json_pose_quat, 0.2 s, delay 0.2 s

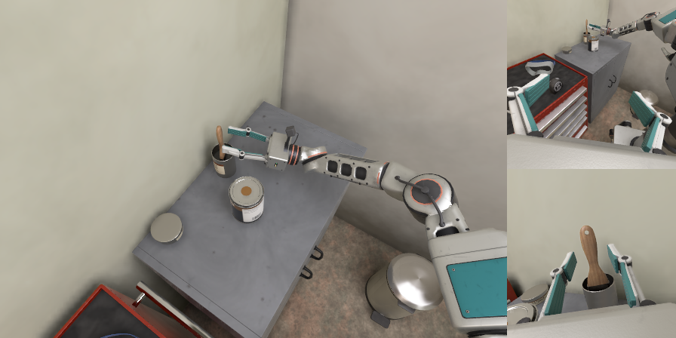R 614 -850 172, 99 -6 14, -6 -100 0, 62. L 395 110 330, 19 -91 -36, -98 -13 -17, 144. Camera 458 -296 900, 9 -53 -84, -99 -13 -2
{"right": {"position": [0.614, -0.850, 0.172], "rotation": [0.023, 0.655, -0.022, 0.755], "gripper": 0.062}, "left": {"position": [0.395, 0.110, 0.330], "rotation": [0.316, 0.588, -0.577, 0.471], "gripper": 0.144}}

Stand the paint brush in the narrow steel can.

{"right": {"position": [0.529, -0.844, 0.181], "rotation": [0.022, 0.655, -0.021, 0.755]}}
